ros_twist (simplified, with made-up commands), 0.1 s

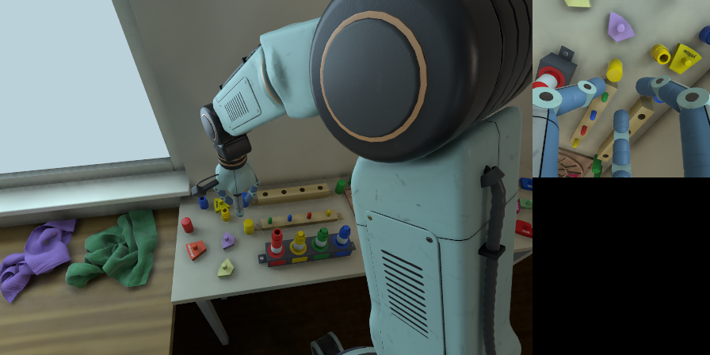R 422 48 134, 0 -1 -100, 94 -33 0, 36, tips 0 -26 147, 23 13 147, -23 13 147. Base. Camera 45 173 661, 59 -32 -74, -47 -88 0

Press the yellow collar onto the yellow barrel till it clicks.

twist: {linear: {x: 0.153, y: 0.059, z: -0.125}, angular: {x: 0.02, y: 0.02, z: 0.00}}
gripper: {position: 0.037}
thumb: {thumb_x: 0.000, thumb_y: 0.000, thumb_z: 0.000}
index: {index_x: 0.000, index_y: 0.000, index_z: 0.000}
middle: {middle_x: 0.000, middle_y: 0.000, middle_z: 0.000}
cmd_vel: {linear: {x: 0.000, y: 0.000}, angular: {z: 0.00}}
